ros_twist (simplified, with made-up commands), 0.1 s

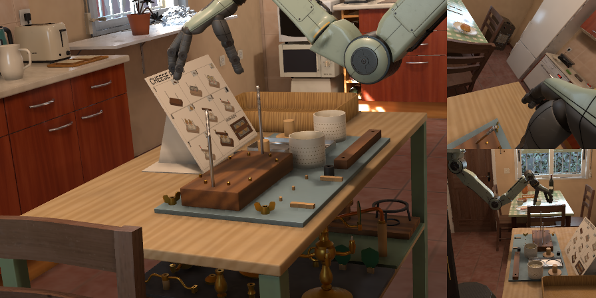R 648 -302 323, 0 0 -100, 100 0 0, 115, tips 19 -13 148, 27 125 149, 5 126 150, -16 126 145. Base. Camera 700 1352 574, -4 -97 -25, -99 7 -8

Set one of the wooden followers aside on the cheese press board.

twist: {linear: {x: 0.000, y: 0.000, z: 0.000}, angular: {x: 0.00, y: 0.00, z: 0.00}}
gripper: {position: 0.115}
thumb: {thumb_x: 0.000, thumb_y: 0.000, thumb_z: 0.000}
index: {index_x: 0.000, index_y: 0.000, index_z: 0.000}
middle: {middle_x: 0.000, middle_y: 0.000, middle_z: 0.000}
ring: {ring_x: 0.000, ring_y: 0.000, ring_z: 0.000}
cmd_vel: {linear: {x: 0.000, y: 0.000}, angular: {z: -0.47}}
